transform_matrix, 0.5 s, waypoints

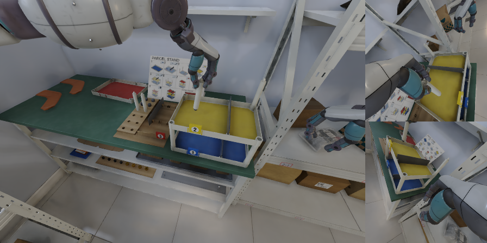R 514 -467 230, 0 0 -100, 91 41 0, 34, tips 22 30 154, 29 85 155, 6 85 154. L 688 -72 355, 10 5 -99, -49 87 0, 10, tips 22 -43 153, 34 -74 155, 8 -73 154. Base. Head -1 42. Camera 215 -1 593, 74 -1 -67, -2 -100 0
right matrix: -0.408 0.913 0.004 0.514 0.913 0.408 -0.004 -0.467 -0.005 0.002 -1.000 0.230; gripper: 0.034; thumb: 0.022 0.030 0.154; index: 0.029 0.085 0.155; middle: 0.006 0.085 0.154
left matrix: -0.868 -0.487 0.097 0.688 -0.484 0.874 0.050 -0.072 -0.109 -0.003 -0.994 0.355; gripper: 0.010; thumb: 0.022 -0.043 0.153; index: 0.034 -0.074 0.155; middle: 0.008 -0.073 0.154
base: 0.000 0.000 0.000
head: -0.016 0.734

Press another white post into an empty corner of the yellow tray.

right matrix: -0.408 0.913 0.005 0.514 0.913 0.408 -0.003 -0.467 -0.005 0.003 -1.000 0.230
left matrix: -0.868 -0.477 0.139 0.583 -0.472 0.879 0.069 -0.243 -0.155 -0.006 -0.988 0.357; gripper: 0.000; thumb: 0.024 -0.074 0.140; index: 0.031 -0.056 0.148; middle: 0.008 -0.057 0.147
head: -0.014 0.734
